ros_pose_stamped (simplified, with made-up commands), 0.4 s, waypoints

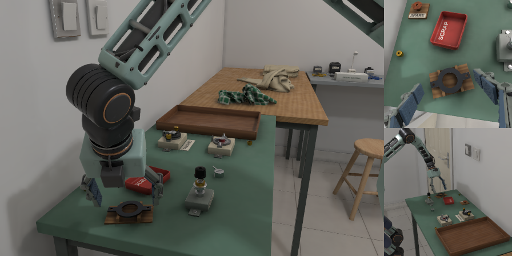R 548 104 49, 24 -43 -87, -87 -49 0, 104. Camera 208 522 388, 40 -85 -34, -90 -43 1
pose: {position: {x: 0.5481, y: 0.1036, z: 0.0489}, orientation: {x: 0.834, y: -0.491, z: 0.219, w: 0.127}}
gripper: {position: 0.1039}

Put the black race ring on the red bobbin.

pose: {position: {x: 0.5523, y: 0.0901, z: 0.0309}, orientation: {x: 0.832, y: -0.496, z: 0.215, w: 0.127}}
gripper: {position: 0.1009}
